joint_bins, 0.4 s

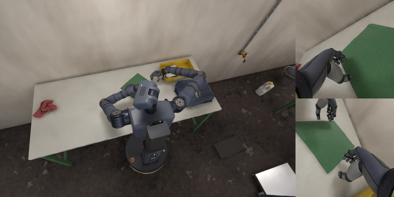R joints 99 58 -120 103 106 -31 -23, 529 -214 874, 1 2 -100, 56 83 2, 43, tips 15 18 124, 21 76 125, 4 76 125, -13 76 122, -28 78 109. L joints 52 19 -73 115 17 -115 94, 473 49 858, 4 2 -100, -92 -40 -4, 49, tips 15 -15 124, 21 -79 125, 4 -79 125, -13 -79 122, -28 -82 109. Torso joints 662. Base. Camera -368 184 2170, 47 -18 -87, -28 -96 5

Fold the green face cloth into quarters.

137 98 114 121 106 147 179 124 128 127 128 128 129 128 128 129 128 128 130 128 128 129 128 129 127 127 128 128 129 126 131 128 128 128 128 128 128 128 128 128 128 128 128 128 128 128 127 128 128 128
